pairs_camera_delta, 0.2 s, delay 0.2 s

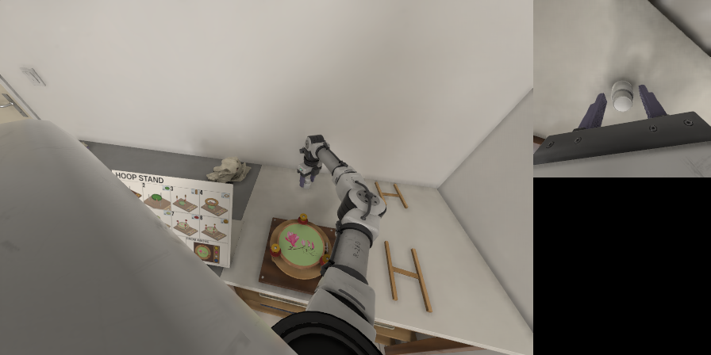R 201 22 884, 1 73 68, 84 -38 39, 58. Base. Camera 650, 0 -73 -68

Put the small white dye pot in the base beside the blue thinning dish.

position x=+1 y=+0 z=+0 rotation rx=-0.2 ry=+0.0 rz=+0.0 grip=-57 | base forward=+0 left=+0 turn_left=+0.0
